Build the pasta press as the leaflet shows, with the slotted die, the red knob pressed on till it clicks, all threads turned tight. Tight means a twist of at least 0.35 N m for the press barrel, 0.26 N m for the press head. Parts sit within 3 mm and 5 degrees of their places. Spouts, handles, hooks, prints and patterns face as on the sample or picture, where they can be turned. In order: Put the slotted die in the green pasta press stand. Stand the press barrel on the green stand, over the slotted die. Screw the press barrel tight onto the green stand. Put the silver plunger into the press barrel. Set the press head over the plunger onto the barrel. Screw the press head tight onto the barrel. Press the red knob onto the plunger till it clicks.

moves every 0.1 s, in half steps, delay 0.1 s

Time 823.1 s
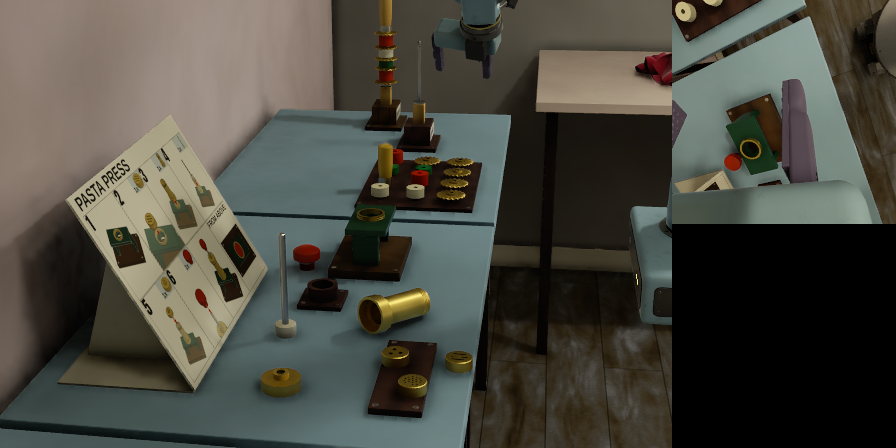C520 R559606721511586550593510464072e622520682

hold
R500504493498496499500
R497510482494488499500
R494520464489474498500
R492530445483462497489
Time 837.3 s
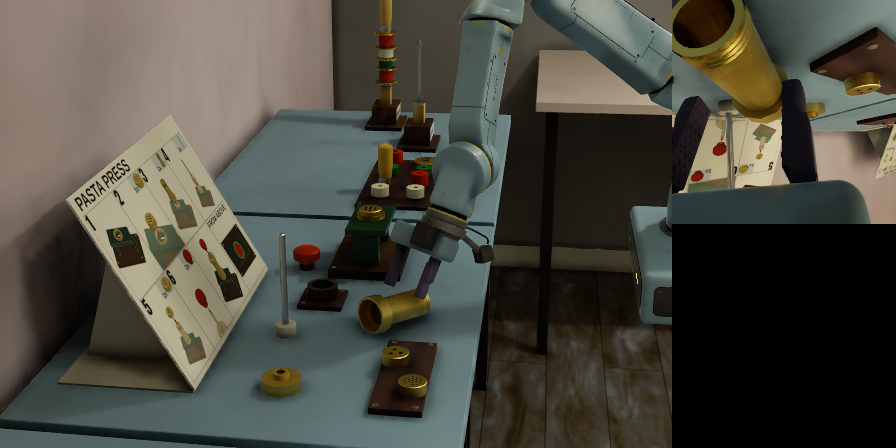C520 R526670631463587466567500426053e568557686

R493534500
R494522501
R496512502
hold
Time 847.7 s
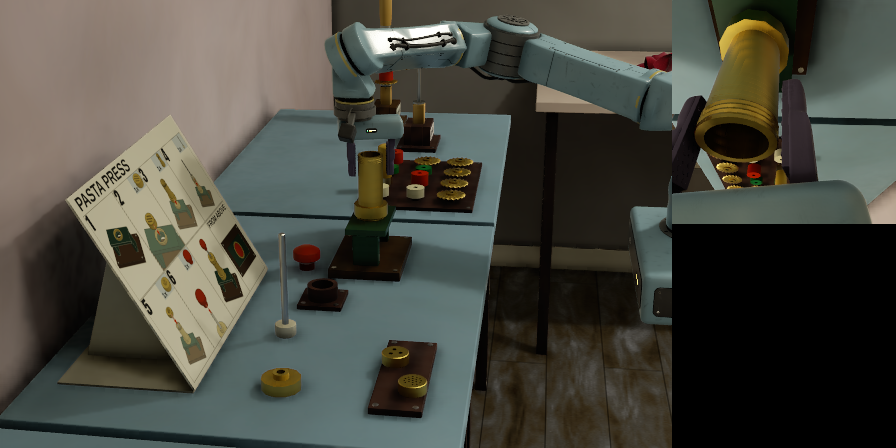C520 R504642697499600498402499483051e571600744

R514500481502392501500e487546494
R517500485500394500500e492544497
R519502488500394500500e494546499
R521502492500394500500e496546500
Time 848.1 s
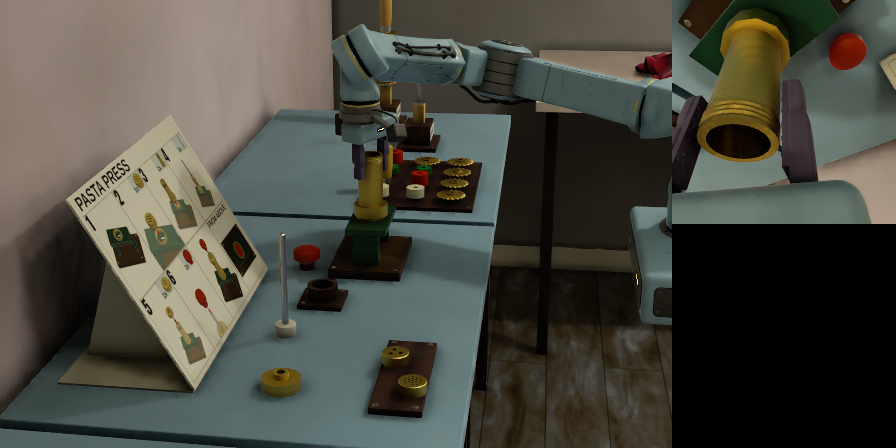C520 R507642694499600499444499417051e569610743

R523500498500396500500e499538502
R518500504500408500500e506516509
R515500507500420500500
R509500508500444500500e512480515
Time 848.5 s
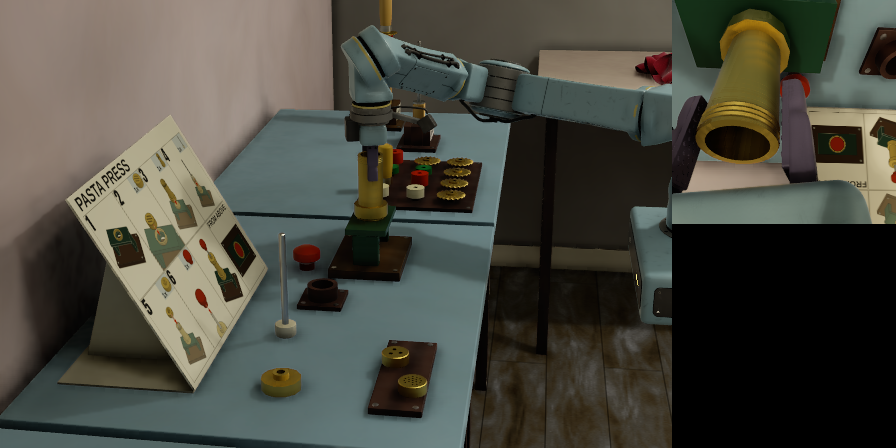C520 R511642693500600499518499402051e569617744

R503502507500468500460e510472511
R501500506500486500460
R502500501500496500460
R500498500500502500460
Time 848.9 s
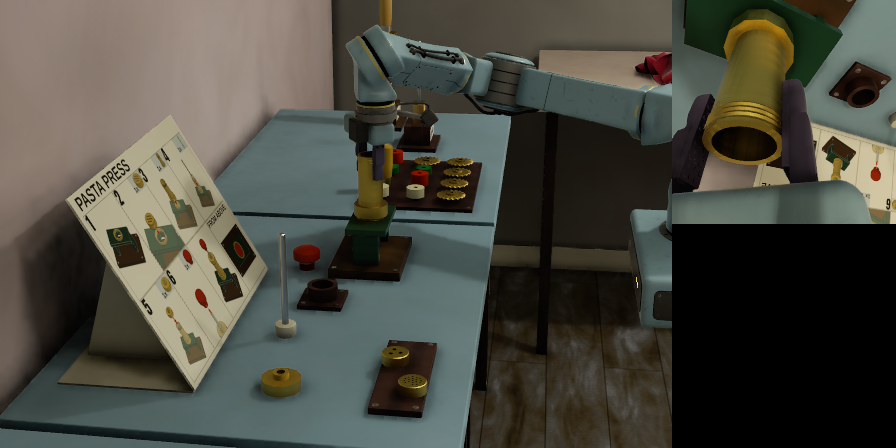C520 R512642694500600499546499411041e571615746

hold
hold
R499498502500504500500
R497498501500522500500
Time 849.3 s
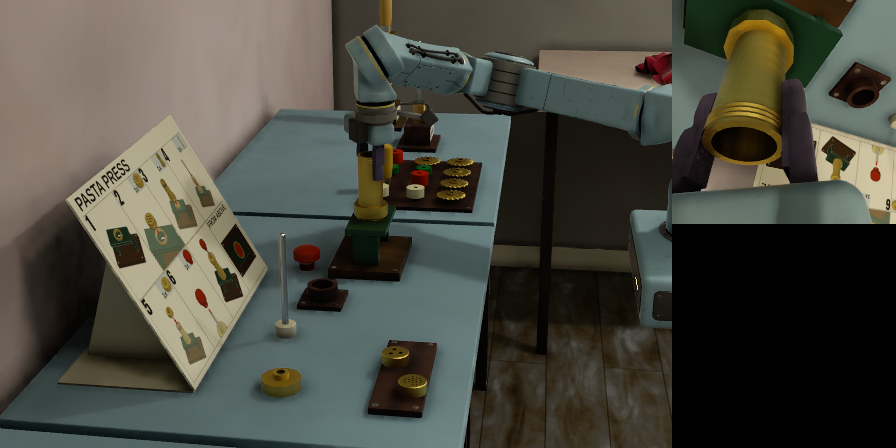C520 R512642694500600499545500411041e571614746

R492498497500546500500
R487498499500578500500e503462499
R481498500500604500500e502454497
R481498504500616500500e503448495
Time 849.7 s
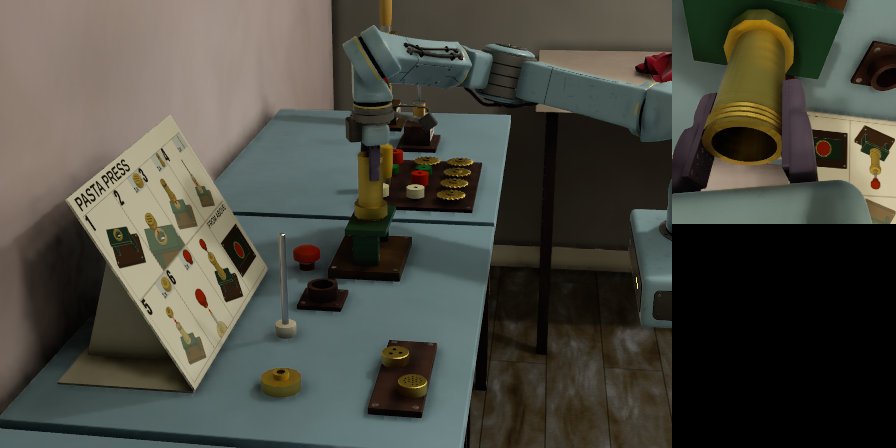C520 R511642694500600499513499401041e571610746

R480498509500620500500e504440490
R483498513500622500500e506438490
R485498517500622500500e508442491
R490498520500618500500e511446493
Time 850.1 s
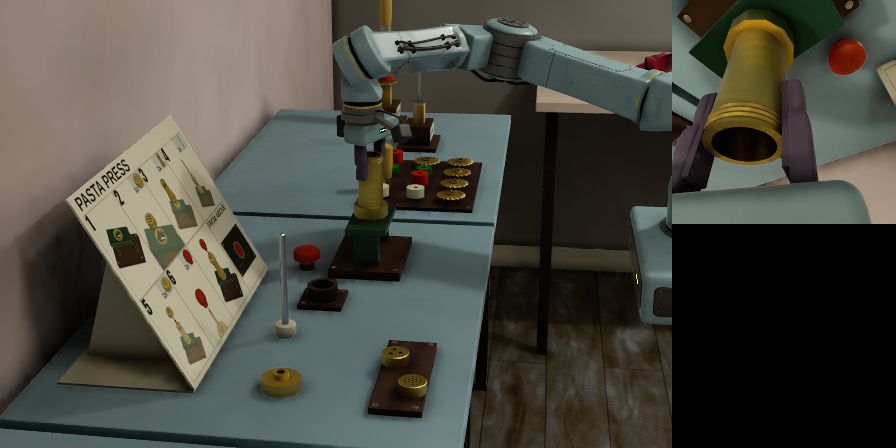C520 R506642695499600499432499426041e572598744

R493498522500618500500e513444491
R498498522500618500500e514446492
R502498523500620500500e517444492
R508498521500618500500e519440488
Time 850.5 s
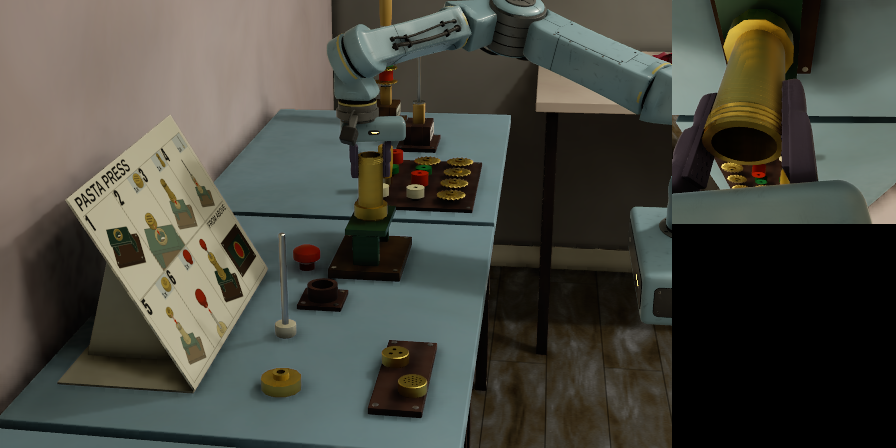C520 R505642699499600499400499505041e574586742

R512498519500618500500e520442487
R515498517500620500500e520442484
R518498513500618500500e520442479
R520498510500618500500e520440472
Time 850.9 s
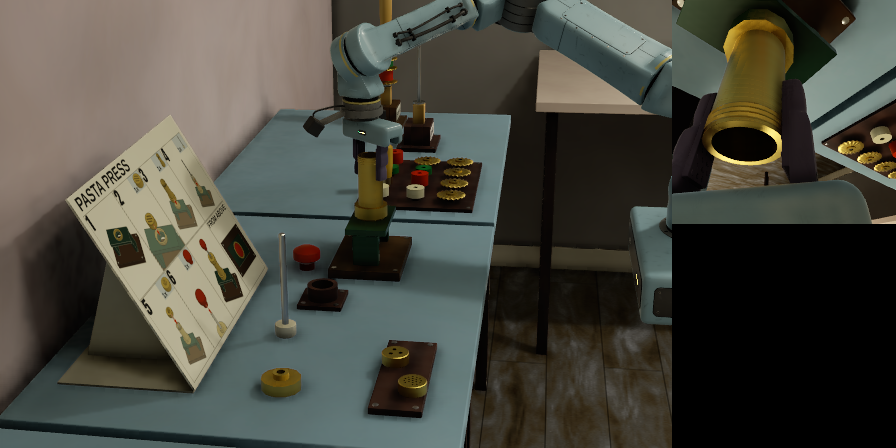C520 R507643702499600499441500581041e578574739

R521498504500618500500e518440467
R522498499500620500500e516442463
R519498496500618500500e513446456
R518498490500618500500e510448450
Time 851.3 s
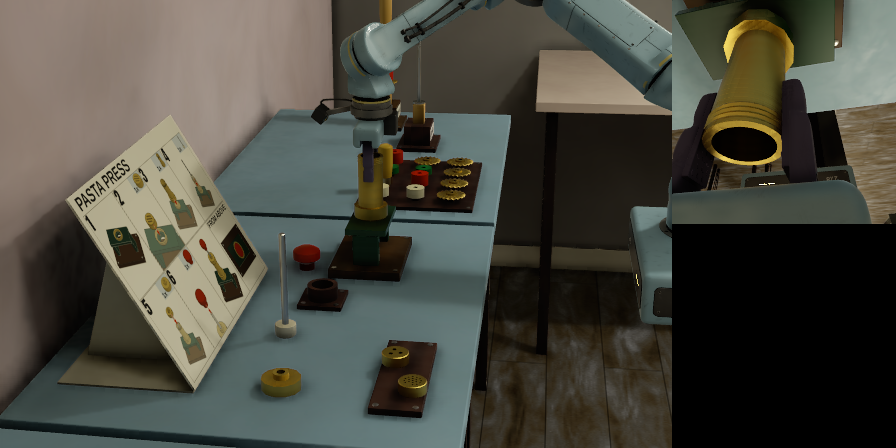C520 R511643703499600500525501597041e582562732

R515498488500616500500e507454448
R512498484500618500500e504460444
R509498482500618500500e502466444
R503498483500608500500e498480461
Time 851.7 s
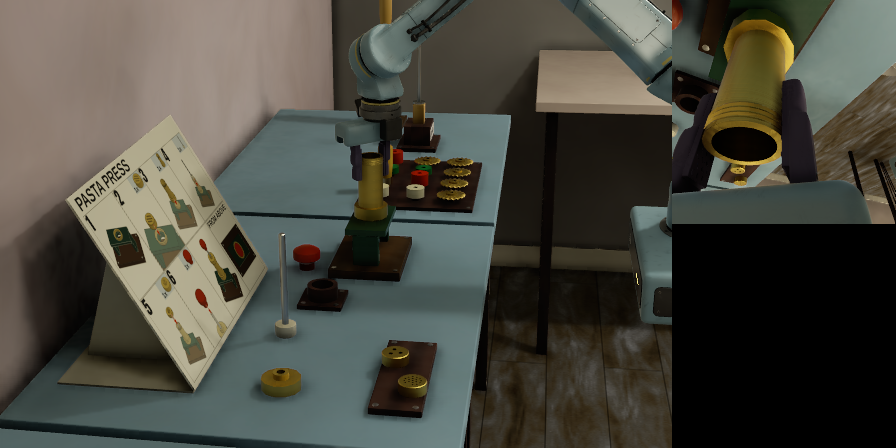C520 R514643700499600500591501542041e583552721

R499498483500600500500e498492480
R497498486500586500500e496498491
R497498489500568500500e498500496
R497498493500544500500e498502499
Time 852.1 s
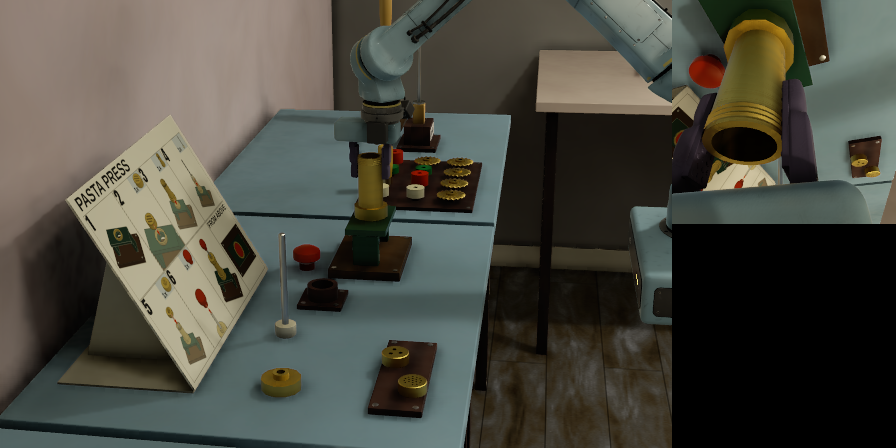C520 R515643696499600500595501469040e582550715

R499498497500520500500
hold
hold
hold
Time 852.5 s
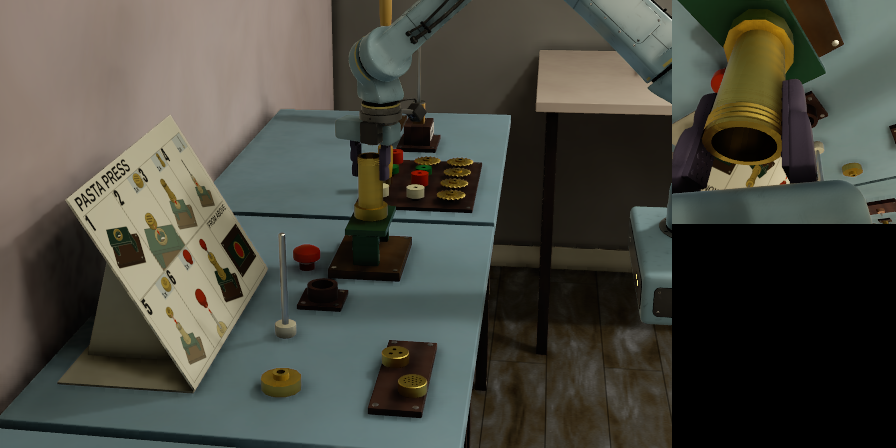C520 R514643695499600500587500450040e582550715

hold
R500496500500500500510
hold
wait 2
R503502502500488500500
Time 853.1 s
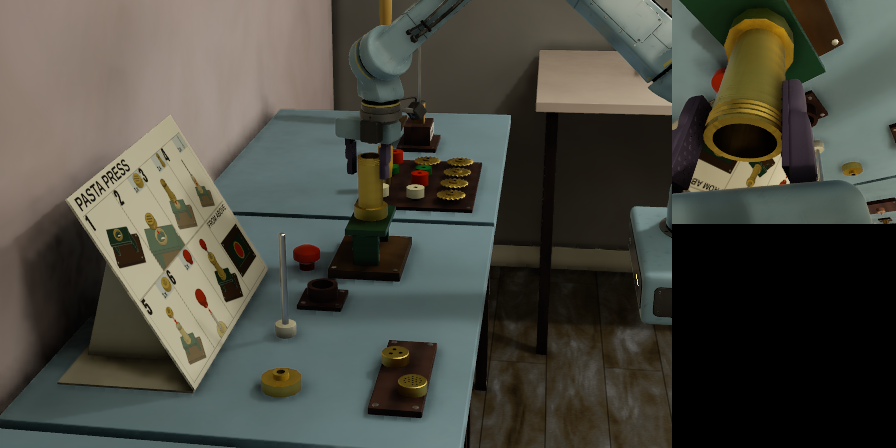C520 R514643695499600500587500450051e582550715

R507502504500468500500
R508502510500440500500
R507500516500410500500
R502500523498392499500e507532564
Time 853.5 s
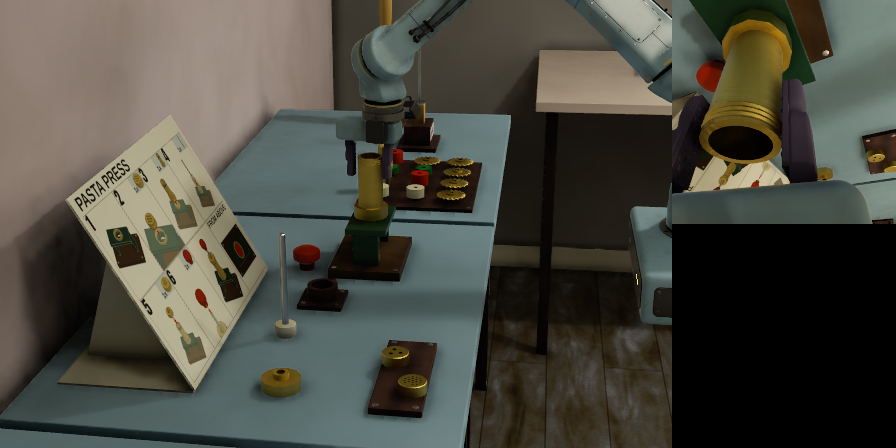C520 R515643696499600500596501473051e583550718

R497500524498386499500e504542569
R491502522500386500500e500546561
R486502519500386500500e495550553
R482500517500384500500e491556549
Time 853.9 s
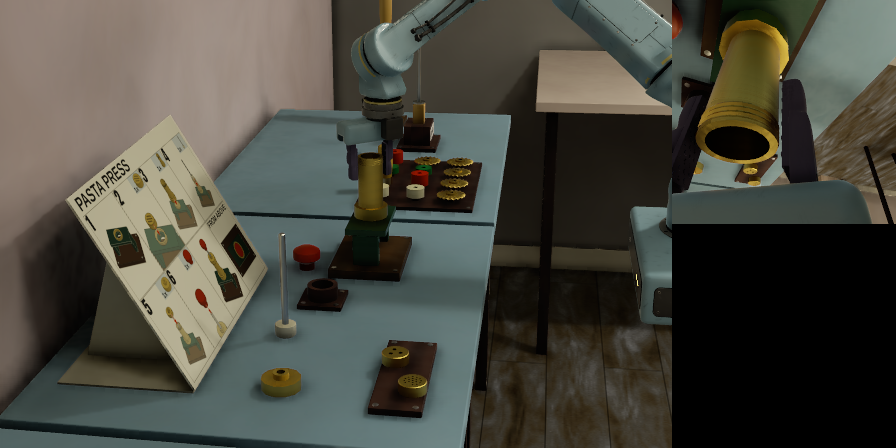C520 R515643701499600500585501553051e584559731

R480500513500388500500e488558542
R478500505500386500500e483560534
R476502501500386500500e481560526
R476502497500388500500e478562520
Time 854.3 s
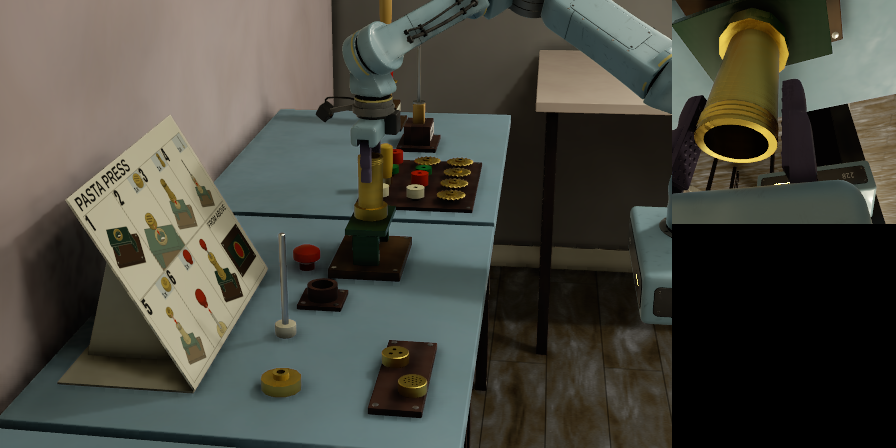C520 R511642704499600500514500599051e582571741

R476502492500386500500e475562513
R480500487500386500500e474562507
R483500482500384500500e474556500
R487500480500384500500e475558499
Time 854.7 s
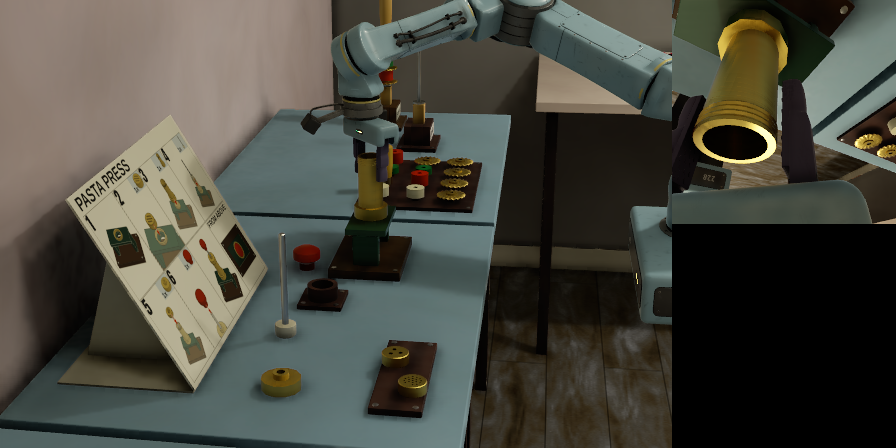C520 R506642703499600499434500575051e577585744

R493500477500388500500e478554498
R497502475500386500500e478550493
R501502475502388501500e481548493
R507502478502386501500e485552498
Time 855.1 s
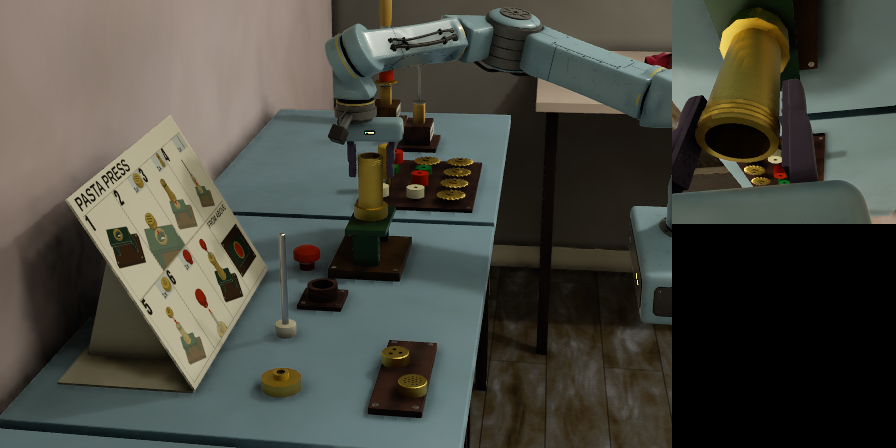C520 R504642699499600499400499499051e572596744

R513500480500388500500e486548496
R515500483500392500500e491550499
R517500487500400500500e494546501
R515500495500424500500e496530500
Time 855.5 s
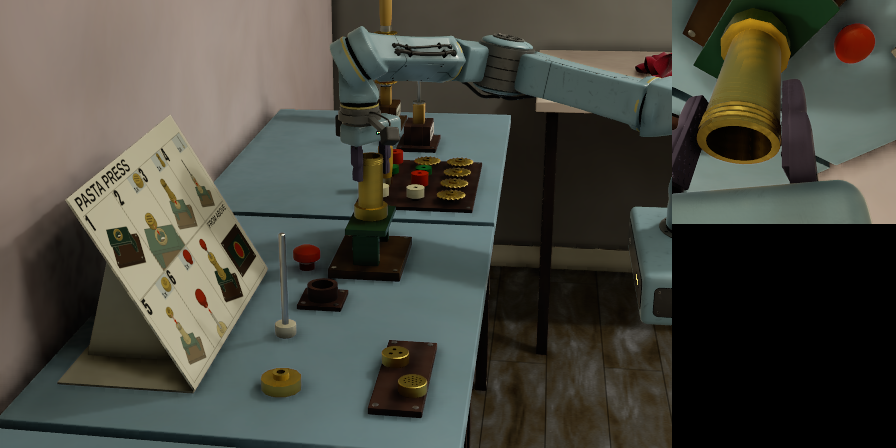C520 R506643694499600499435498424051e570608744

R510502499500452500500e501520503
R506500501500476500460e502510504
R503498502500490500460
R502500501500498500460
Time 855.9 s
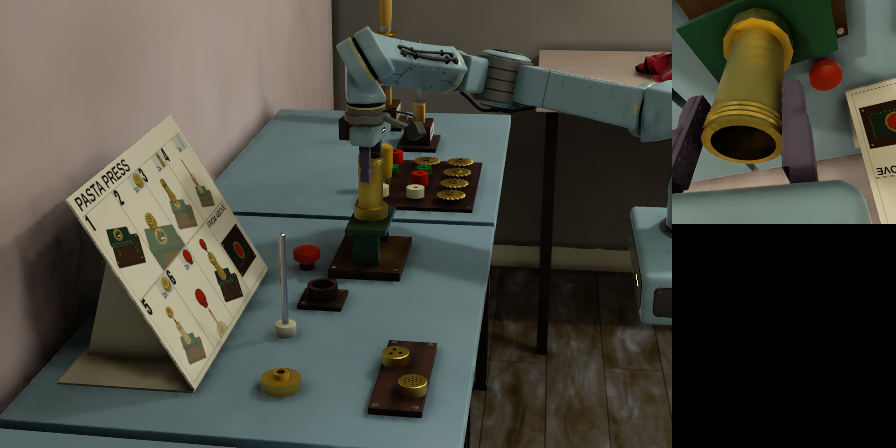C520 R508643694499600499471498404049e570613744

R499500502500502500460
R499500502500502500490
R500500500500502500490
R499500502500512500490
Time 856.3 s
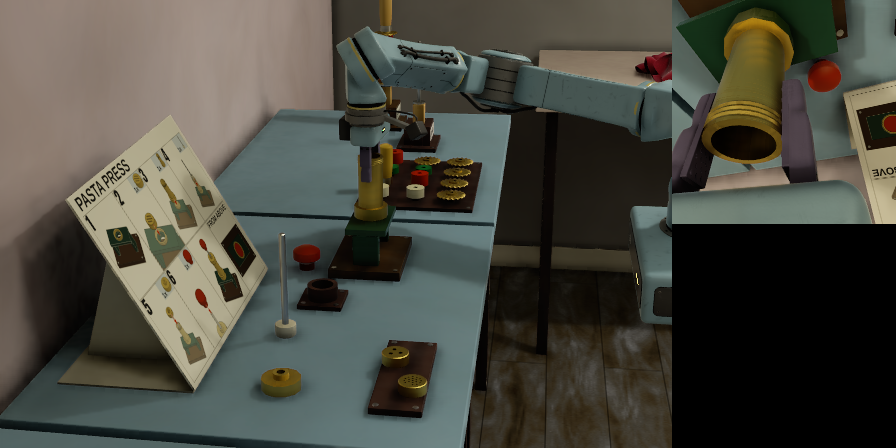C520 R508643694499600499472499404041e570613744

R496500502500528500500
R492500505500552500500e503482502
R489500510500580500500e503466499
R487500513500600500500e508458503
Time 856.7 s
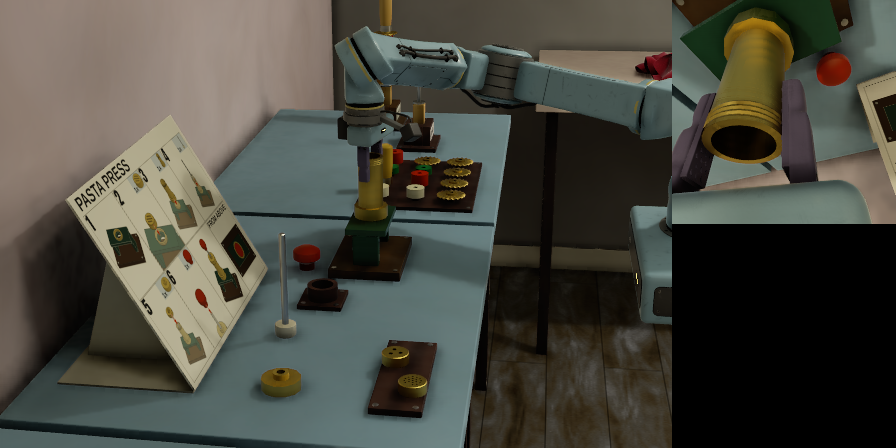C520 R507643694499600499453499412041e570610744

R489500517500606500500e509450501
R494500517500606500500e511450502
R496500518500606500500e512450500
R500500519500606500500e515450502
